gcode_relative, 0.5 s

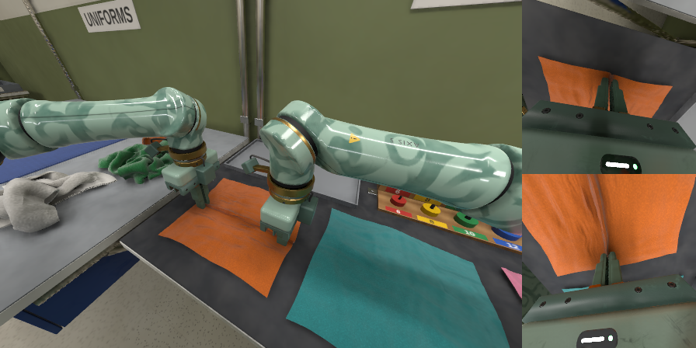R 497 59 14, 0 0 -100, 99 -14 0, 2. L 525 269 14, 1 0 -100, 99 -13 1, 5. Base. Head 20 36. Camera 286 30 316, 76 28 -58, 34 -94 0

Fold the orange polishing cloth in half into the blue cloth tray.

T1 G91 G1 X0.1 Y-0.3 Z24.8 A0.0 B0.0 C0.0 S0.0
T2 G91 G1 X0.0 Y0.6 Z24.4 A0.0 B0.0 C0.0 S0.0
